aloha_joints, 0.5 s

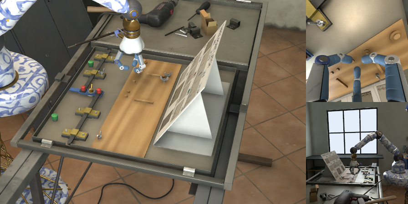R joints -6 36 20 91 -14 56 5, 533 179 951, -1 1 -100, 90 43 0, 25, tips 0 -20 132, 18 10 132, -18 11 132. Torso joints 543. Base. Camera 1014 -1362 2024, -20 77 -61, 97 26 1
[-0.105, 0.631, 0.357, 1.583, -0.238, 0.973, 0.091, 0.17, 0.000, -0.020, 0.132, 0.018, 0.010, 0.132, -0.018, 0.011, 0.132, 0.543, 0.000, 0.000, 0.000]

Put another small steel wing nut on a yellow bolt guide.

[-0.059, 0.914, 0.529, 1.119, -0.434, 1.206, -0.830, 0.18, 0.000, -0.021, 0.132, 0.017, 0.010, 0.132, -0.018, 0.011, 0.132, 0.543, 0.000, 0.000, 0.000]
